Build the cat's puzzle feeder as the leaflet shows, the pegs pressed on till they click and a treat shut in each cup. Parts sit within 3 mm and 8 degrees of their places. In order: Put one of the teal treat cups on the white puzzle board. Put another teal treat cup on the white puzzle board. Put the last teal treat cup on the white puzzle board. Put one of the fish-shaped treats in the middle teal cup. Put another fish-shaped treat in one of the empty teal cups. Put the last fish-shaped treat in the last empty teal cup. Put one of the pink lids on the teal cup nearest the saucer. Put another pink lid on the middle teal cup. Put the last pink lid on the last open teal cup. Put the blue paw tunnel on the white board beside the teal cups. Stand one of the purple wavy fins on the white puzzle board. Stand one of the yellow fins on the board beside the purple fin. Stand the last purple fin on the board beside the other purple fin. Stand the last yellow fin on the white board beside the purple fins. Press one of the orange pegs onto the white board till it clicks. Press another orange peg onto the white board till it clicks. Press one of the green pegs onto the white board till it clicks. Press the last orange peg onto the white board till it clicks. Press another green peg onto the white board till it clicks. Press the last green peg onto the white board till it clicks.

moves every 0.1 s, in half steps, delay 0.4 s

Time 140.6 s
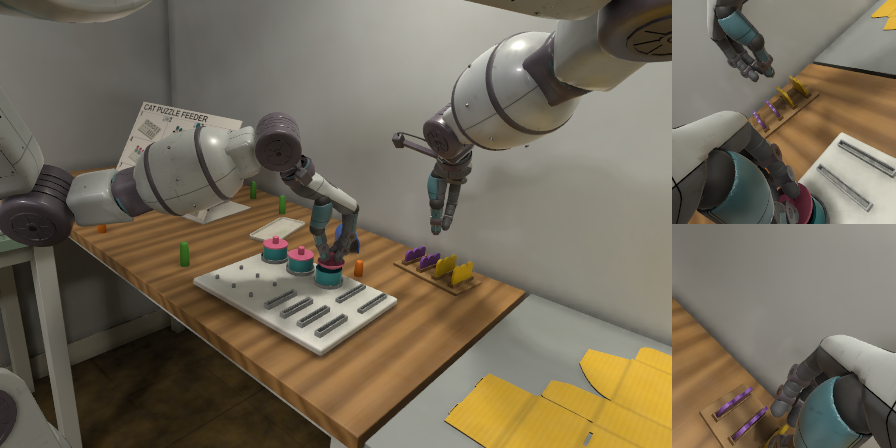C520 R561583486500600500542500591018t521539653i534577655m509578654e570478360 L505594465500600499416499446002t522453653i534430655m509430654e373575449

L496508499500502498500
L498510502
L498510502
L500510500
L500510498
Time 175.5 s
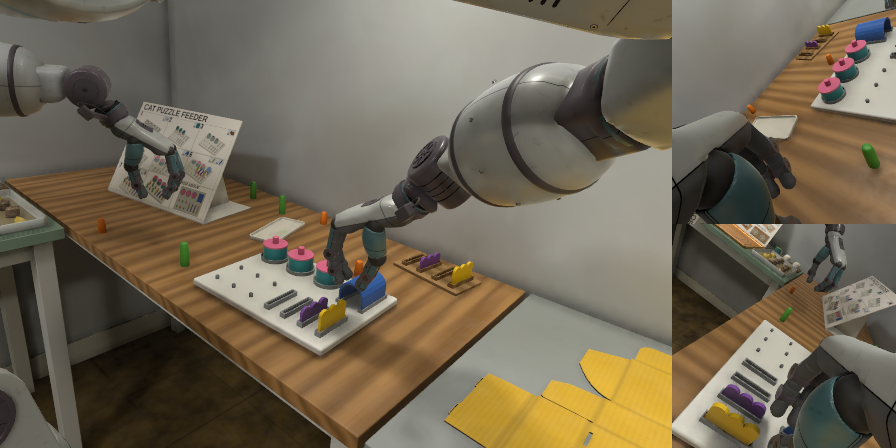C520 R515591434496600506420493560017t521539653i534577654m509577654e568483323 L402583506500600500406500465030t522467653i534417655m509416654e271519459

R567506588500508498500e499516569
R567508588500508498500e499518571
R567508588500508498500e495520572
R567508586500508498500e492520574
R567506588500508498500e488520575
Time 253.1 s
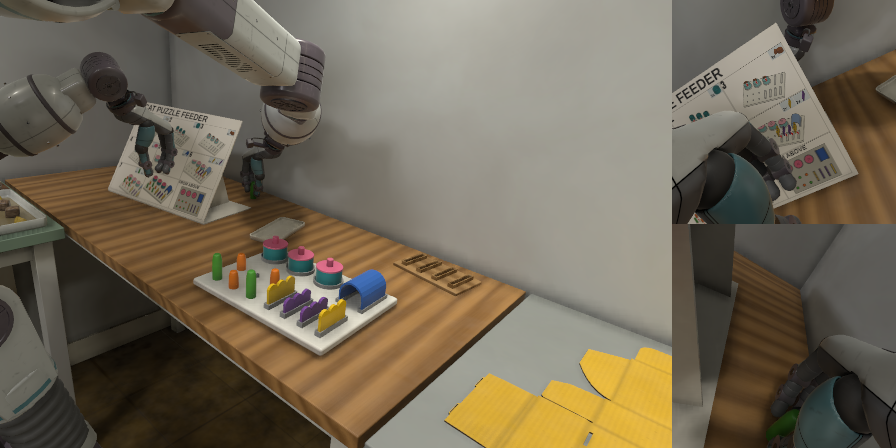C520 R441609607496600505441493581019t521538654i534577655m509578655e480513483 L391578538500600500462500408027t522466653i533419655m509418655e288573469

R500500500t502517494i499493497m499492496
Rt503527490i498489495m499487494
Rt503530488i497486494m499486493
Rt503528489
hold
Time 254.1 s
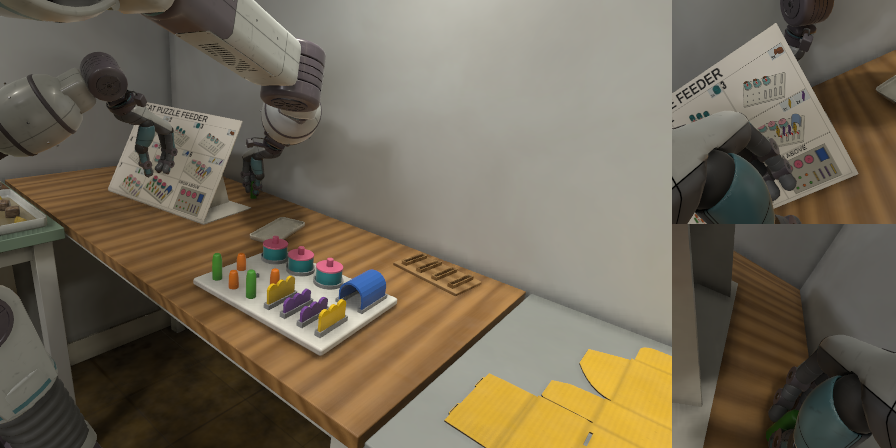C520 R441609607496600505441493581007t522544653i534571654m509572654e480512483 L391578538500600500462500408027t522466653i533419655m509418655e288573469

R565462435e593458446
R568456431
R565454427498500502500
R556458419
R541464410e576452429
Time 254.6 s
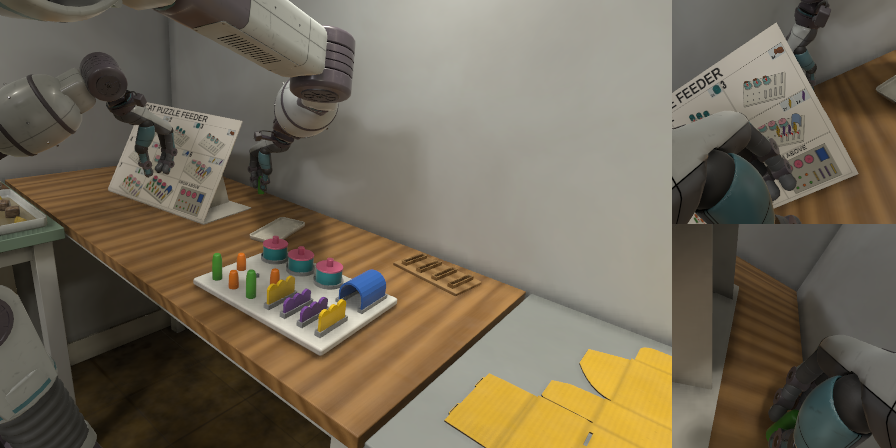C520 R450601598497600506442494581007t522544653i534571654m509572654e494506476 L391578538500600500462500408027t522466653i533419655m509418655e288573469

R527472401498502502500
R514482395498506500500
R504488393498510500500
R498490392498512502500
R498492392498512502500
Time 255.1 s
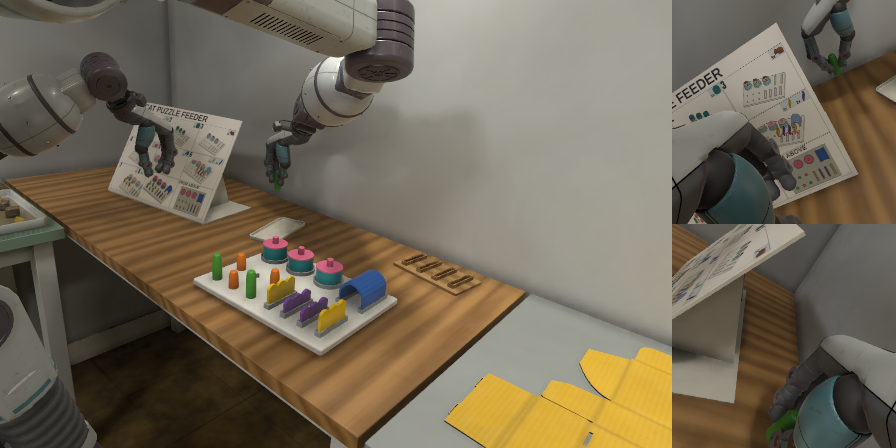C520 R464590576497600506442493581007t522544653i534571654m509572654e518494458 L391578538500600500462500408027t522466653i533419655m509418655e288573469

R500494392498512502500e543494412
R500492392498512500500e538506405
R498492392500512500500e533516400
R498492392500512500500e529516398
R498496392498512502500e523514398
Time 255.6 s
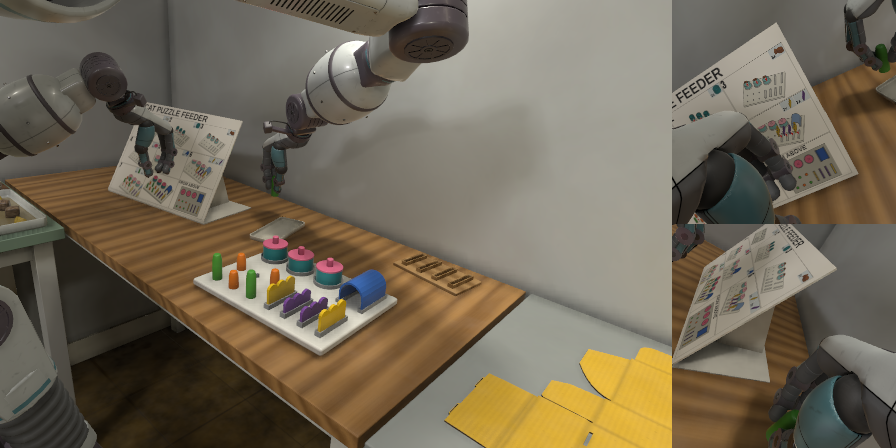C520 R465587547497600506451494587007t522544653i534571654m509572654e532483438 L391578538500600500462500408027t522466653i533419655m509418655e288574469

R500494392498512502500e519510400
R499492394498512500500e514506401
R498496392498512500500e510504402
R499492394500512500500e506496401
R500498392500512500500e502492401
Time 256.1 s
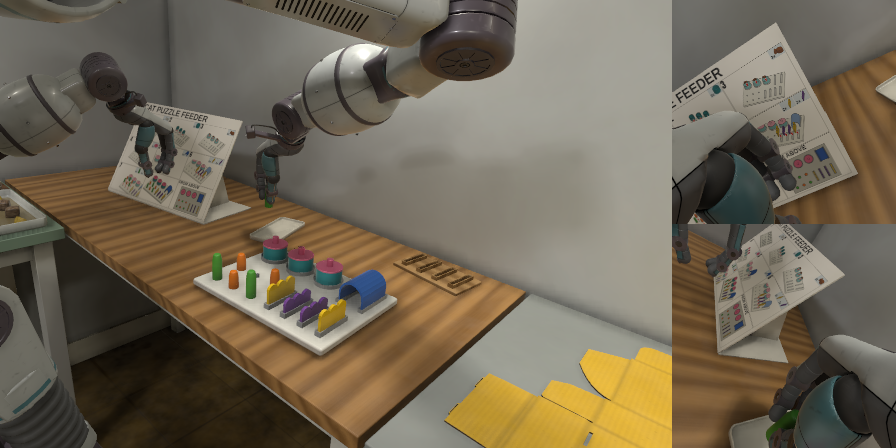C520 R465585518498600506461493592007t522544653i534571654m509572654e541487410 L391578538500600500462500408027t522466653i533419655m509418655e288573469

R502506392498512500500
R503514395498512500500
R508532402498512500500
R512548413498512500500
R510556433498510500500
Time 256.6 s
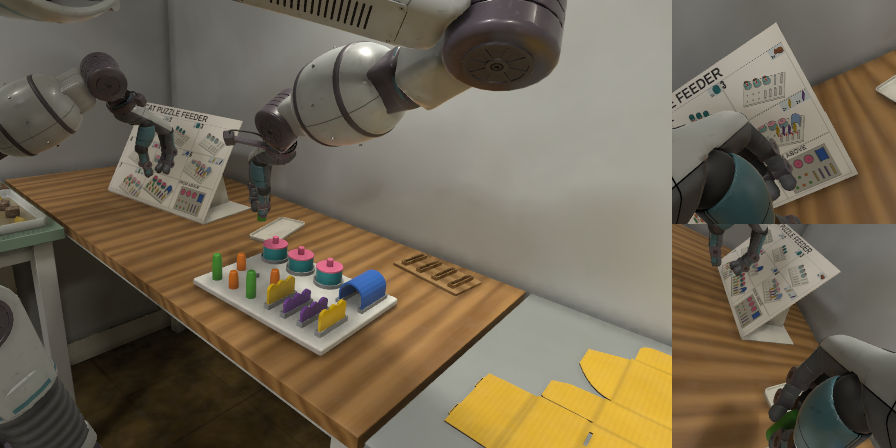C520 R465583489499600507473493596007t522544653i534571654m509572654e544487383 L391578538500600500462500408027t522466653i533419655m509418655e288574469

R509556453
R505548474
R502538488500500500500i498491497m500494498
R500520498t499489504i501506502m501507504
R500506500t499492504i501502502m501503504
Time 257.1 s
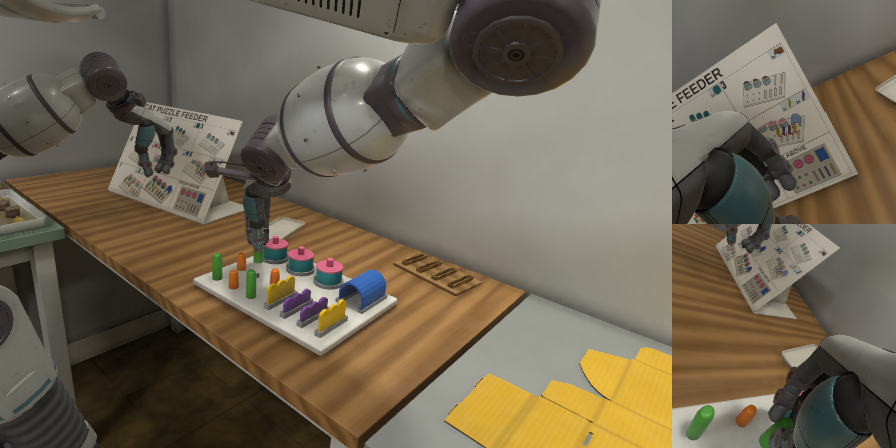C520 R467593467500600506483494598000t522555649i533566652m508566651e541487363 L391578538500600500462500408027t522466653i533419655m509418655e288573469

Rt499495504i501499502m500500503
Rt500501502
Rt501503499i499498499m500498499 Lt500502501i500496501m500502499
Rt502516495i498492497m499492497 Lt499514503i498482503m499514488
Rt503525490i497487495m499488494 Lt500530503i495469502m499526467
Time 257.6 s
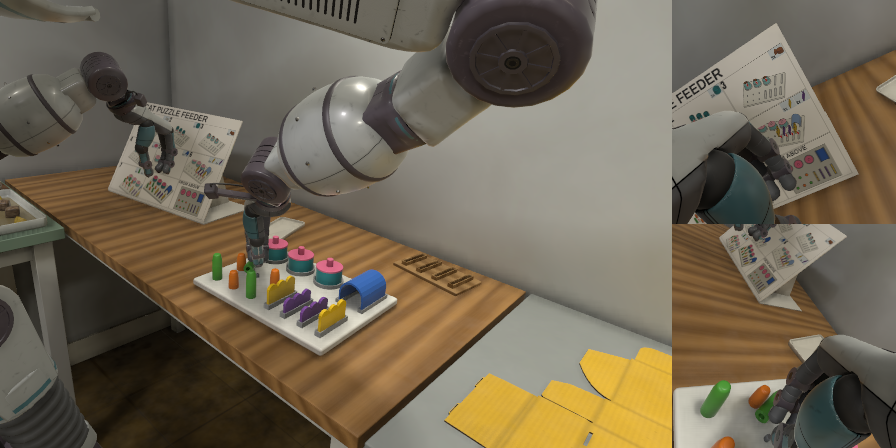C520 R467600464500600506483494598000t521548653i534569654m509568654e541489362 L391578538500600500462500408027t522466653i533419655m509418655e288573469

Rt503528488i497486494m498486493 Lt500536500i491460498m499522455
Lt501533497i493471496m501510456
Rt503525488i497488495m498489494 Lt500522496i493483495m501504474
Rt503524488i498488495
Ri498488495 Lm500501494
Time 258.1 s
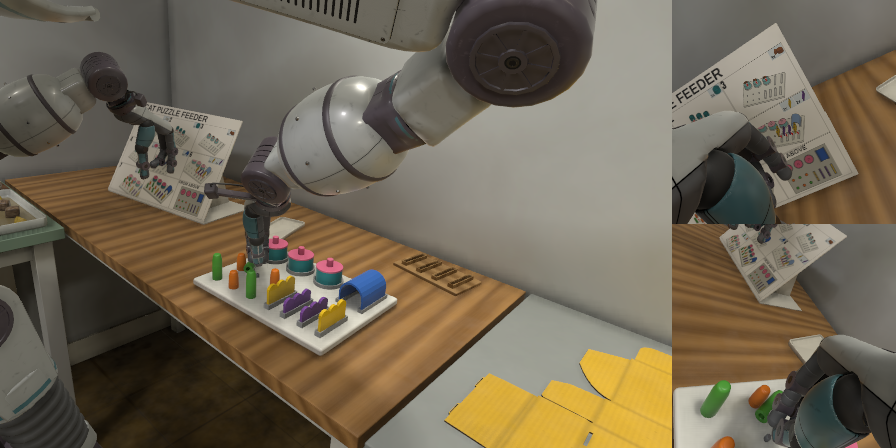C520 R467600464500600506483494598000t522554652i533564654m509563654e541489362 L391578538500600500462500408048t521486656i530395658m507440632e288573469

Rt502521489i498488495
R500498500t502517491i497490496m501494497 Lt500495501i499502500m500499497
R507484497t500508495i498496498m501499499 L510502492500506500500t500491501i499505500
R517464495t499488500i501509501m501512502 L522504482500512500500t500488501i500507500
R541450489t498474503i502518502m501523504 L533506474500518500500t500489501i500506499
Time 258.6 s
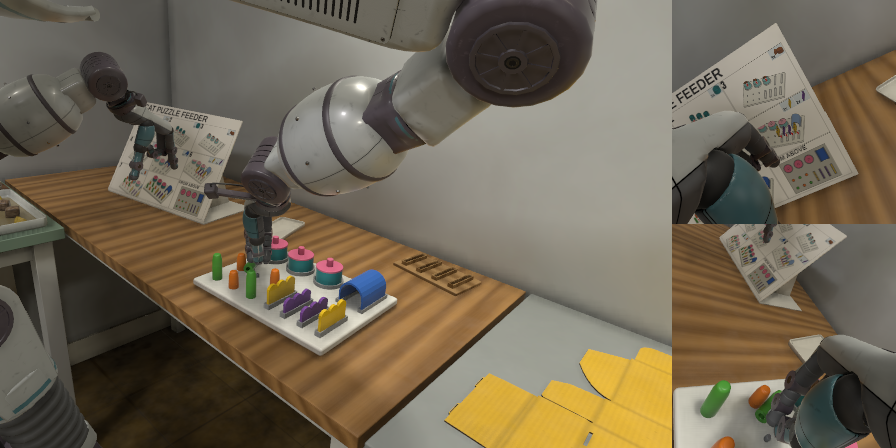C520 R467600464500600506483494598000t522558650i535564654m506560652e541489362 L391578538500600500462500408082t521514652i522376654m508446595e288573469

R562446483496500499500t498473503i502517502m501524504 L541508467500522500500t500489500
R585450479t499481502i500513500 L546510460500524500500t500489500i500505499
R596456477496500501500t500493501i498506500m501505500 L550510459500526500500t500489500i500507500
R602464476494502501500i498502499 L552508459500526500500t500489500i500510500
R600468478t501501500m501499499 L550508459498526498500t500489500i500510500
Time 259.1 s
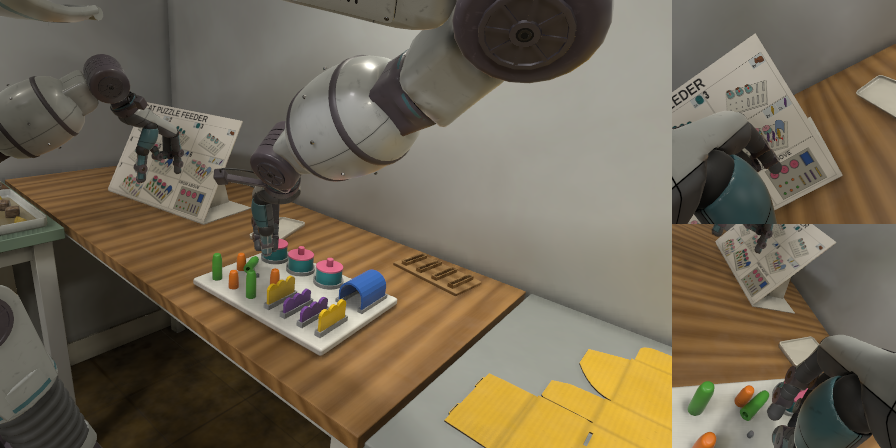C520 R474592463500600506483494598013t520543651i536576656m507575655e541483356 L397579534500600500453500412063t521500653i522387655m508446593e289574469

R590474478496500499500t501501500 L550510459498528498500t500490500i500510500
R577478482496500499500t501501500 L550512461500528500500t500491500i500510500
R557484486 L550510459500526500500t500491500i500510500
R541490489498500500500i499499500e491494484 L550510459498526498500t500491500i501511500
R521496496498500500500t501501501m501500500 L550510459498526498500t500491500
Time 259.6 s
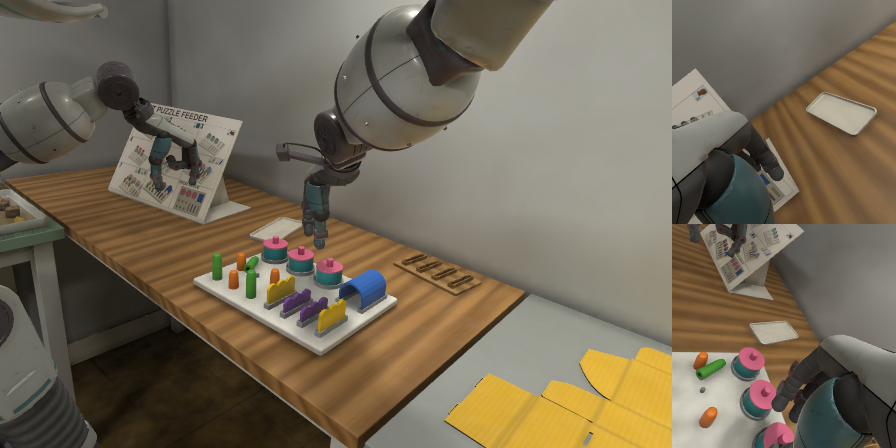C520 R499581456500600502483498599033t520531653i535584655m508584655e535469338 L410582522500600500433500426040t521483653i521399655m508446593e293575470

R508498499 L550510459498528500500t500492500i501507500
L550512459498528500500t500497500i500505500
L550510461498526500500t500497500i500504500
L550510459500526498500t501496499i501507499m500500499
L550508461500528498500t500499500i500501500m501500500
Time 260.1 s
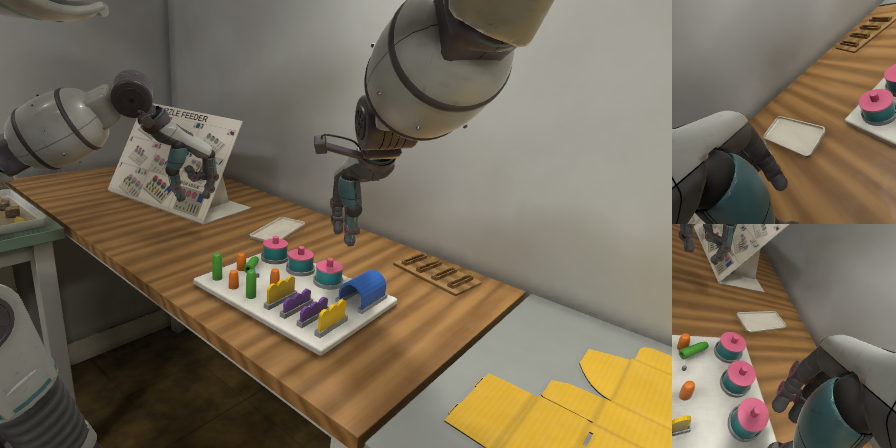C520 R510578454500600500483500599031t521532653i534584655m509584655e532465332 L424585511500600501417500445020t521470653i523413655m508446593e299575473

L550510459498528500500m501500500
L550508459498526500500t500501500m500500501
L550512459498526500500i500499500
L550510459498526498500
L550510461500526498500
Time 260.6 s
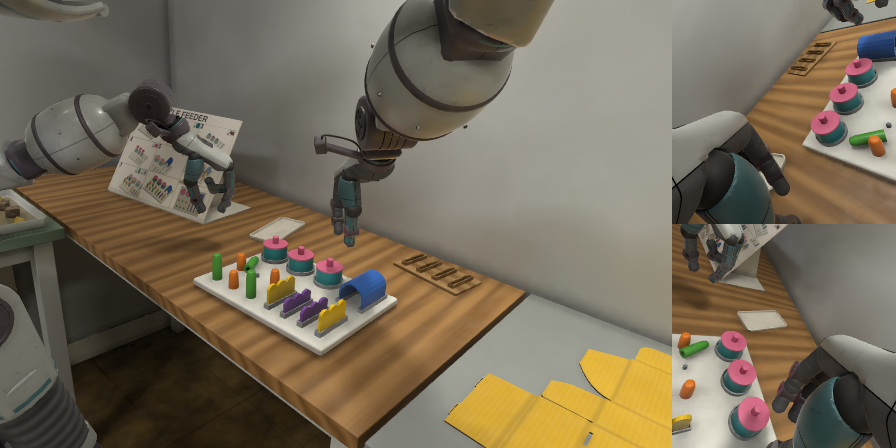C520 R511578454500600500483500599031t522533654i534583655m509584655e533465332 L437587500499600501405500468012t522465653i523420655m509446593e307575476

L550512459500528500500
L548512460498526500500
L545512464498524500500
L538512469498522498500
L531512473498518498500
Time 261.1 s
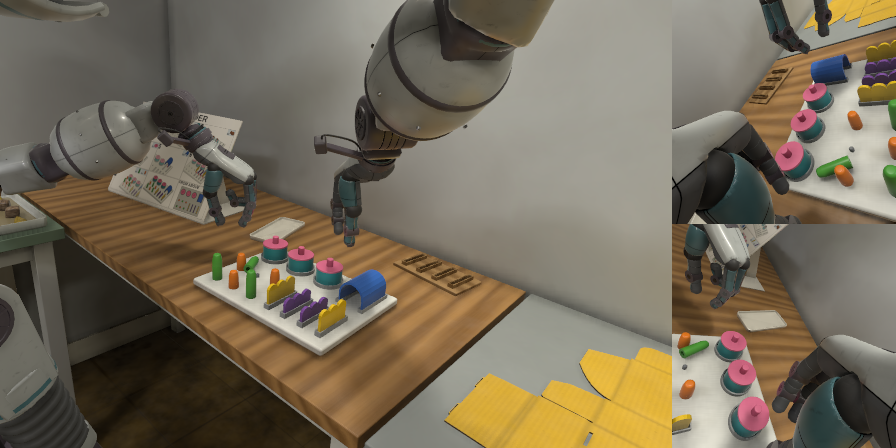C520 R511578454500600500483500599031t522533654i534583655m509584655e533465332 L451590489500600501400500492014t522466653i523418655m509446593e318575480

L524512480500510500500
L517510487500504500500
L507508493
hold
hold
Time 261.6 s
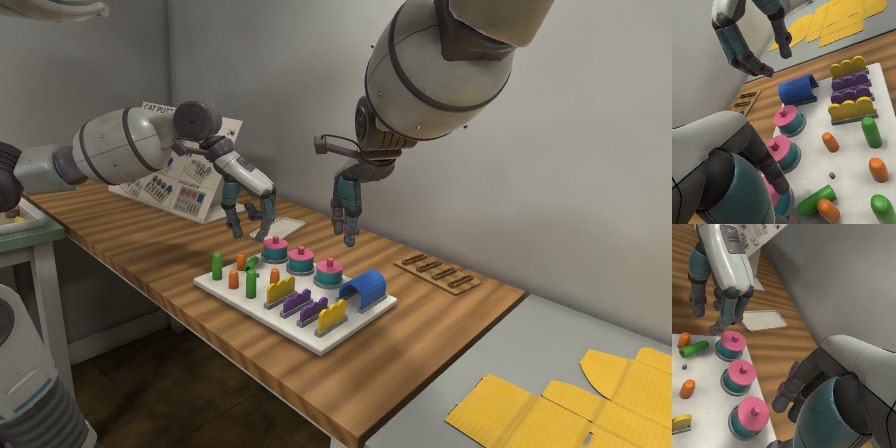C520 R511578454500600500483500599031t522533654i534583655m509584655e533465332 L462594480500600500401500512014t522466653i523418655m509446593e328574483

hold
L502502500
L502506500
L502510500500498500500
L504510499
L504510499500498500500
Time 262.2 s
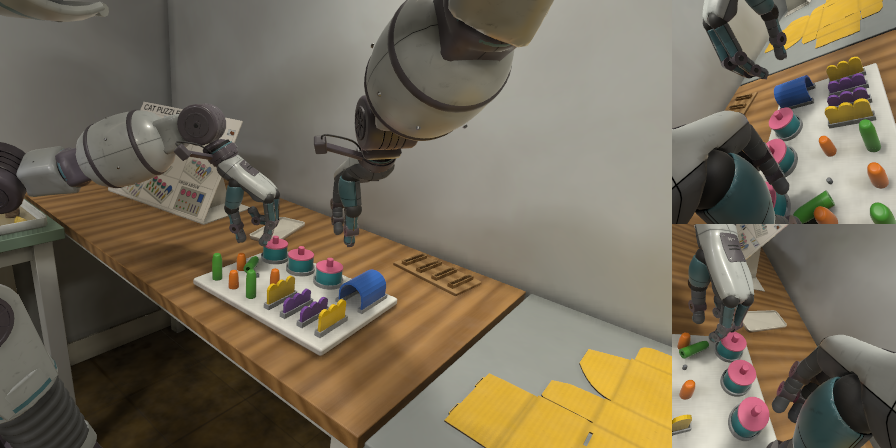C520 R511578454500600500483500599031t522533654i534583655m509584655e533465332 L463595479500600500401500513014t522466653i523418655m509446593e330574482

L502510500500498500500
L502512500500498500500
L502512500
L500512498
L500512498
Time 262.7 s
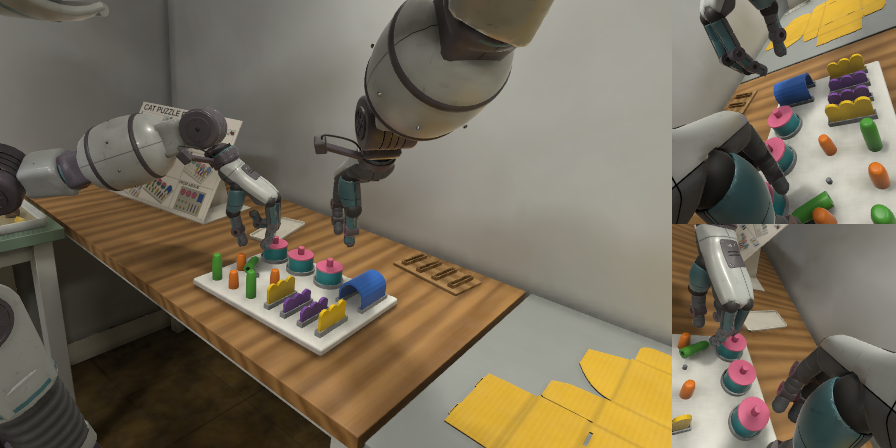C520 R511578454500600500483500599031t522533654i534583655m509584655e533465332 L464597479500600500401500512014t522466653i523418655m509446593e331575481

L500512500
L500512500
L500512500
L500512500
L500512500
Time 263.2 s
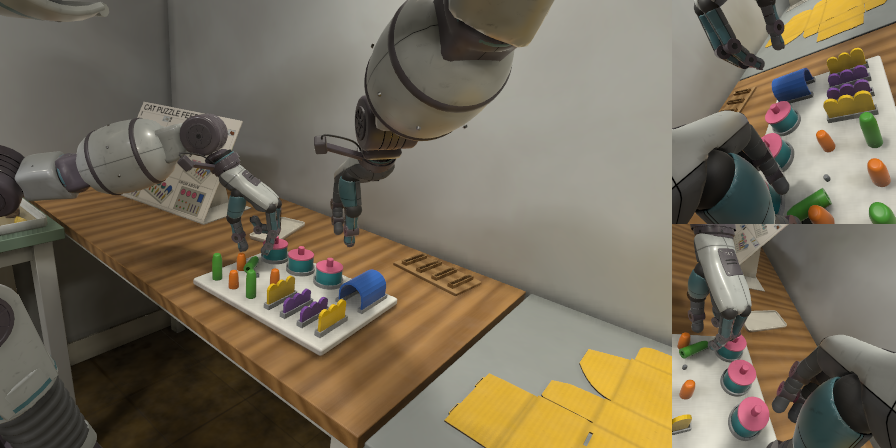C520 R511578454500600500483500599031t522533654i534583655m509584655e533465332 L464600479500600500401500511014t522466653i523418655m509446593e330576480

L500512500
L500510500
L500510500
L500512500
L500512502
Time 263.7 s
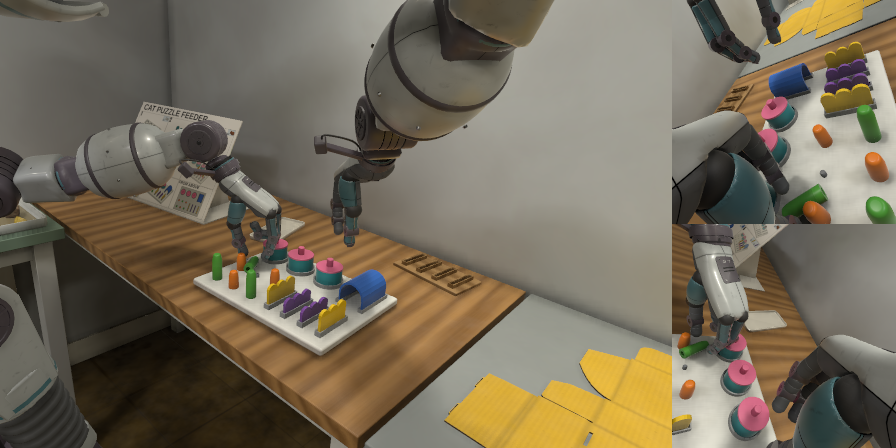C520 R511578454500600500483500599031t522533654i534583655m509584655e533465332 L464604479500600500401500511014t522466653i523418655m509446593e329576479

L500510502
L500500500
hold
hold
hold
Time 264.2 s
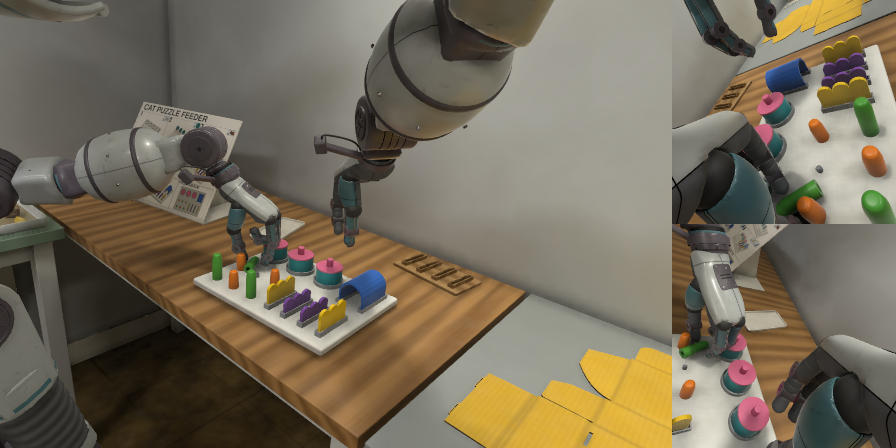C520 R511578454500600500483500599031t522533654i534583655m509584655e533465332 L464607479500600500401500511013t522466653i523418655m509446593e329576478

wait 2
Li500501500
Lt500497500i500505500
Lt500496500
Lt500496500i501506500
Lt500496500i501506500
Li501506500
Lt500497500i500501499
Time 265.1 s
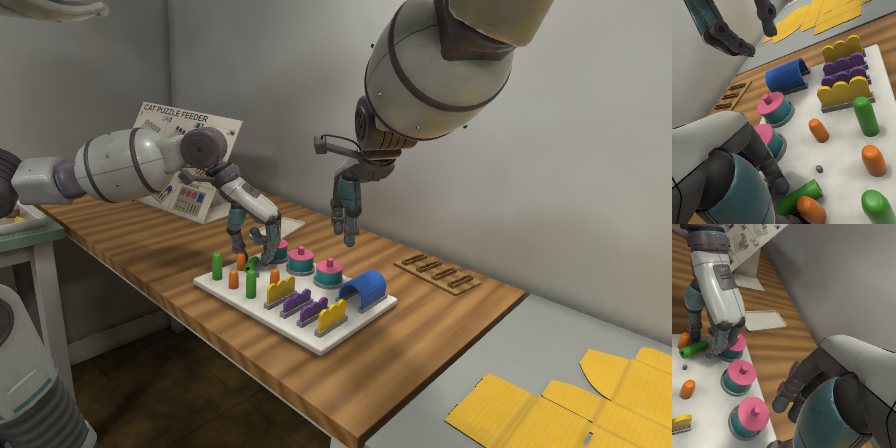C520 R511578454500600500483500599031t522533654i534583655m509584655e533465332 L464607479500600500401500511013t522466653i523419655m509446593e329576478

Lt500498499i501504498m500500499
Lt500494498i501508497m500500496
Lt501490497i502513497
Lm500500496
Lm500500496
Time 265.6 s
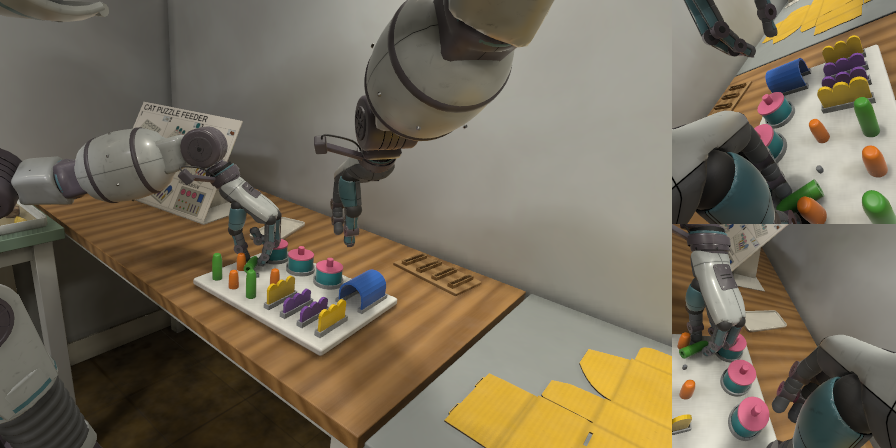C520 R511578454500600500483500599031t522533654i534583655m509584655e533465332 L464606479500600500401500511005t522461653i524426656m509446593e329576478

Lt500490497m500500496
Lm500500496
Lm500500496
hold
L500496500m500500496
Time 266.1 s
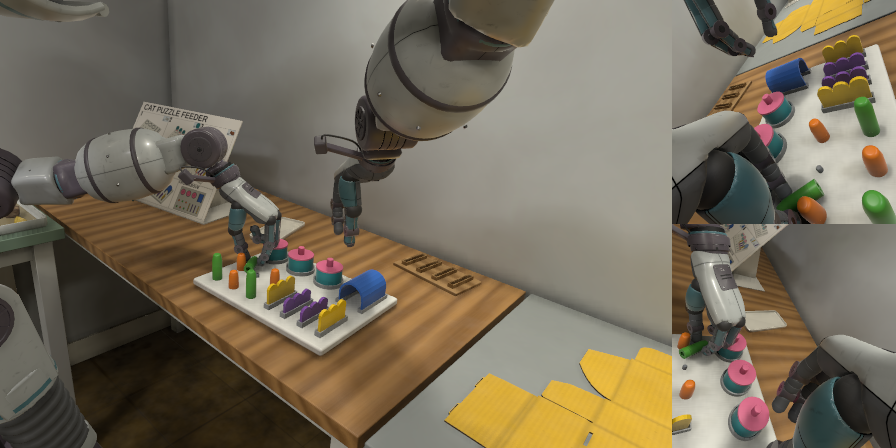C520 R511578454500600500483500599031t522533654i534583655m509584655e533465332 L464607479500600500401500511004t522461653i524427655m509446588e329576478

L502488500
L502474500m500500497
L502462500m500499498
L502442500500498500500
L500426500
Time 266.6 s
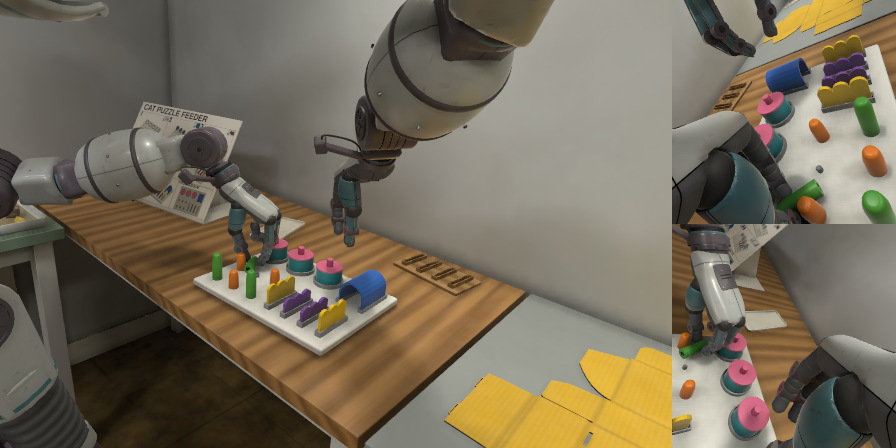C520 R511578454500600500483500599031t522533654i534583655m509584655e533465332 L464606479500600500401500511004t522460653i524427655m509445582e329576478

L492428513500488500500
L478446532500474500500
L467472549500464500500
L460492560500462500500t502490497m500500499
L457506565500464502500
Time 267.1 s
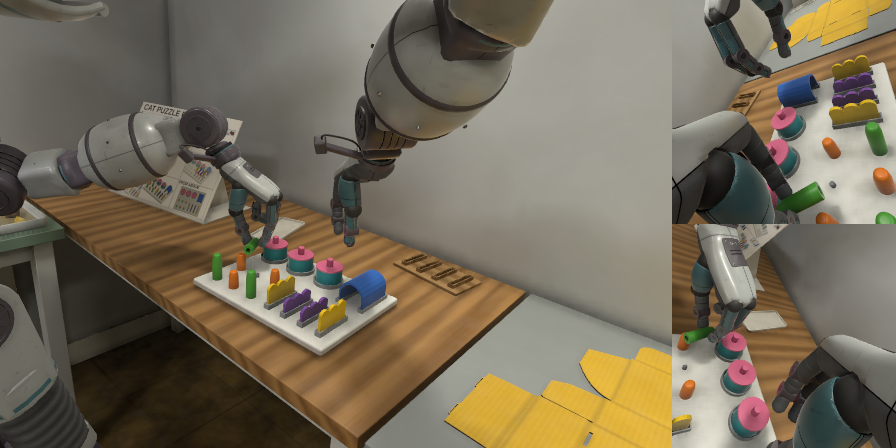C520 R511578454500600500483500599031t522533654i534583655m509584655e533465332 L465594479500600500400500510004t521461652i524427655m509444579e332575482

L457512567500464502500
L457516565502464500500
L458520563502464500500
L458524563502464500500
L460528562502464500500
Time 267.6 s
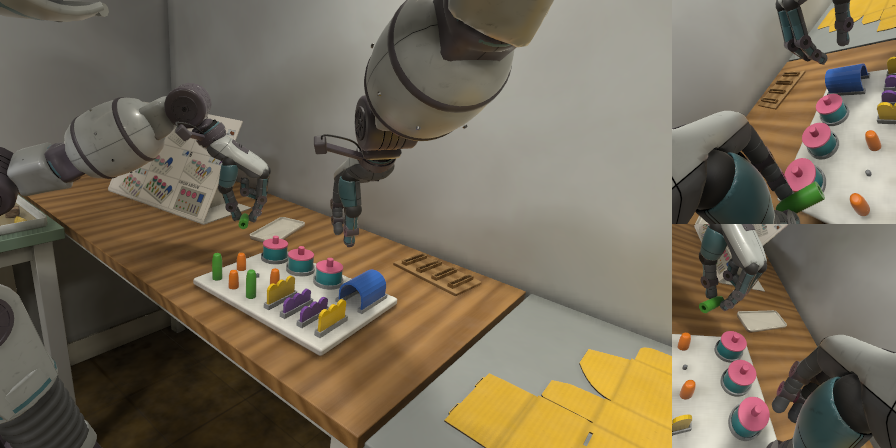C520 R510578454500600500483500599031t522533654i534583655m509584655e533465332 L456587492500600499402500480004t521461652i524427655m509444579e326576480

L463536558502464500500
L465544555502462500500
L471552545502464502500
L478558532502468502500t503490498
L486552520502476500500
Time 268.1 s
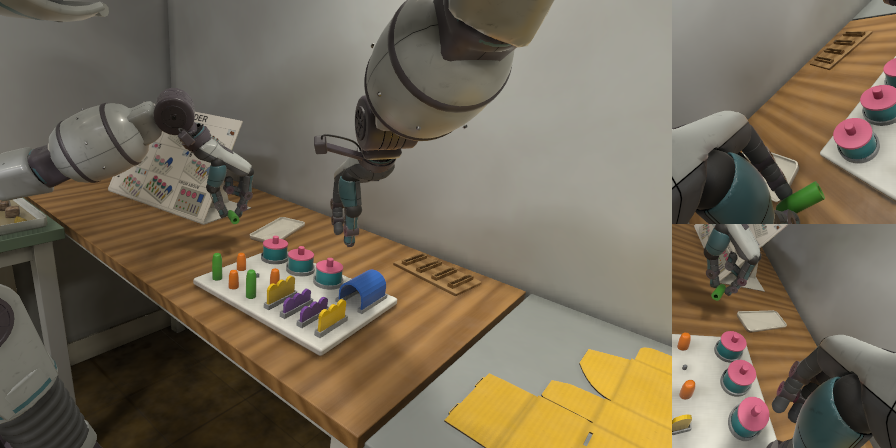C520 R511578454500600500483500599031t522533654i534583655m509584655e533465332 L445592509500600499414500449004t521461652i524427655m509444578e317578474

L494544509502486500500
L500526502502494500500
L500512500502498500500
hold
hold
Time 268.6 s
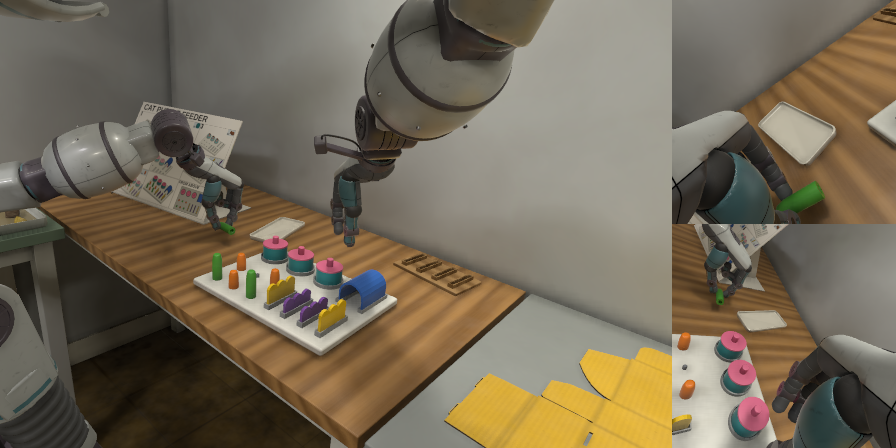C520 R511578454500600500483500599031t522533654i534583655m509584655e533465332 L438605520500600499433499426004t522461653i524428655m509444578e315581465

L500502498
L500506500
L500510500
L500512500
L500512500
L500512500
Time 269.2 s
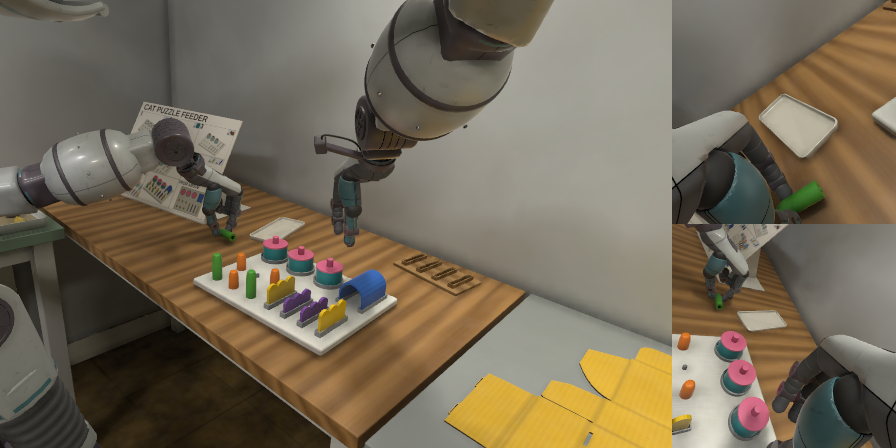C520 R511578454500600500483500599031t522533654i534583655m509584655e533465332 L438609520500600500435500424004t522461653i524428655m509444578e315582463

L500512500
L500500500
hold
hold
hold
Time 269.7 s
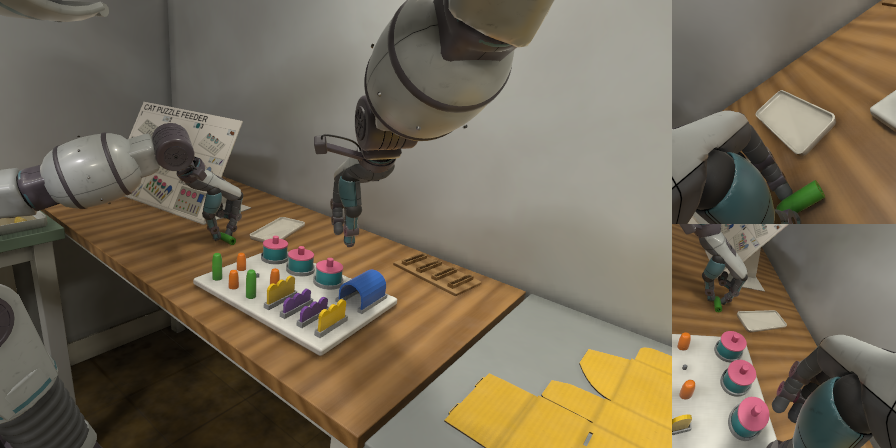C520 R511578454500600500483500599031t522533654i534583655m509584655e533465332 L438611520500600500435500424004t522461653i524428655m509444578e315582463

hold
hold
L500500500t502491498i501507498
L500498500t500497499i500502499
Lt500501500i500499500
hold
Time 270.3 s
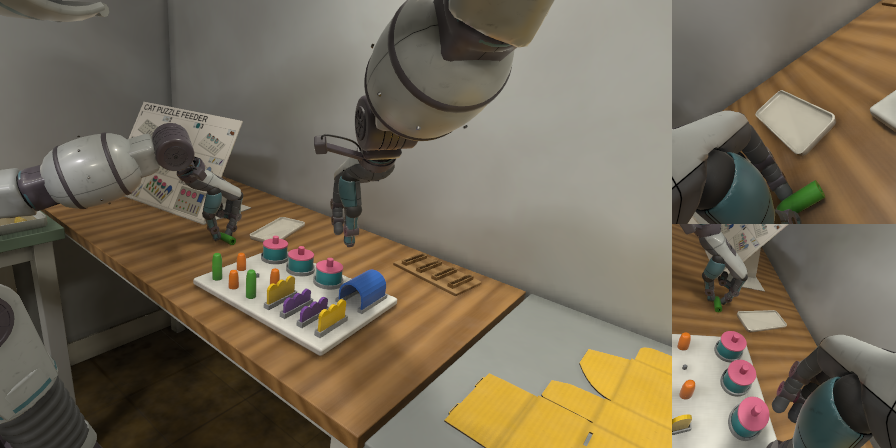C520 R511578454500600500483500599031t522533654i534583655m509584655e533465332 L438611520500600500435500424005t522461653i524428655m509444578e315582463

Lt500501500
L500500500498500498500t500501500i500499500
L498502502490500488500t500503500i499497500
L496502501482500478500t500507500i499491499m500501503
L491502502478500476500i499491499m500501505
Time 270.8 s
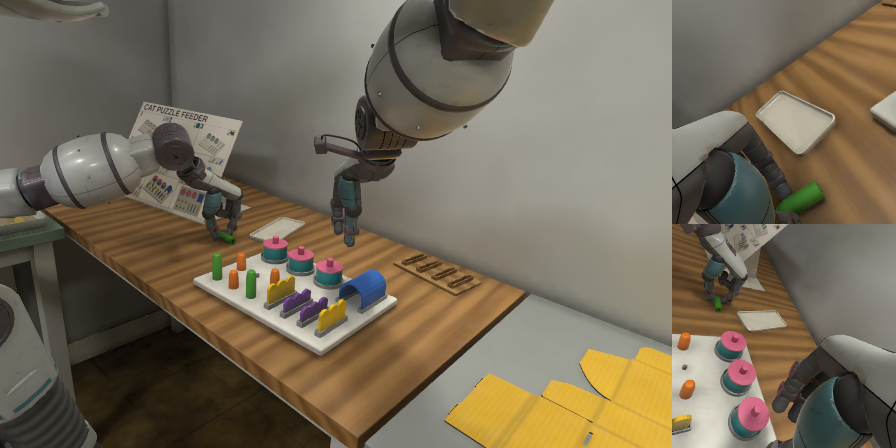C520 R511578454500600500483500599031t522533654i534583655m509584655e533465332 L438611520500600500435500424007t522463653i524426655m509444578e315582463

L493502503478500474500t500503500i499494500m500501510
L495502505477500471500m500501509
L493504503477500471500t500498500m500500507
L493504503477500471500m500501504
L495504503477500473500m500500503
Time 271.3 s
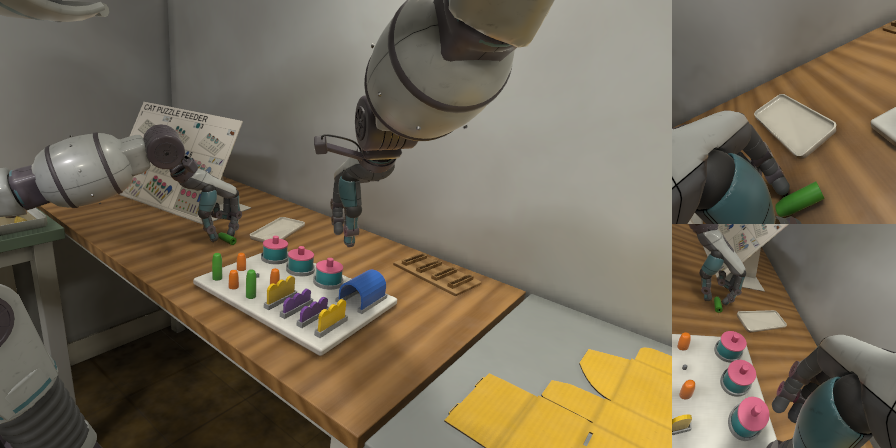C520 R511578454500600500483500599031t522533654i534583655m509584655e533465332 L437611520514598487435500424017t522469653i523418654m509446582e311582461

L493506503477498473500t499499500m500499502
L493506503477498471500
L496508501477500471500m500499501
L498506502478500474500
L498506502487500483500
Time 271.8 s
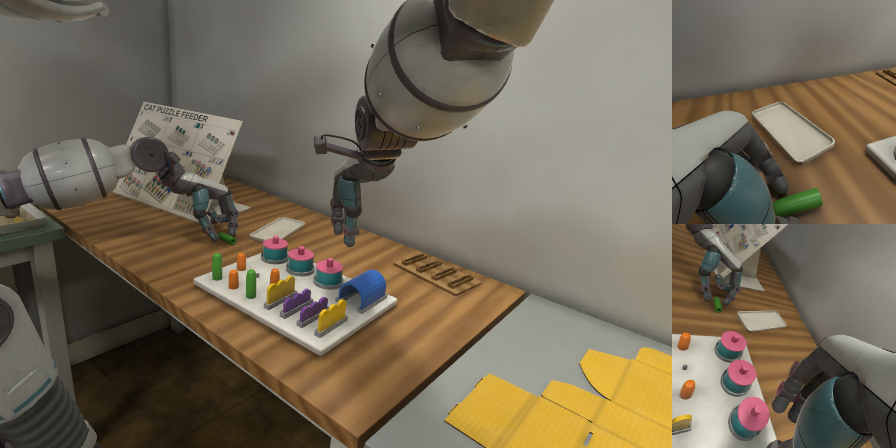C520 R511578454500600500483500599031t522533654i534583655m509584655e533465332 L437611520538587467435500424015t522468653i523417655m509447592e303581459

hold
hold
Lt499501501
Lt499499500i500503500
Lt499496500i500506500
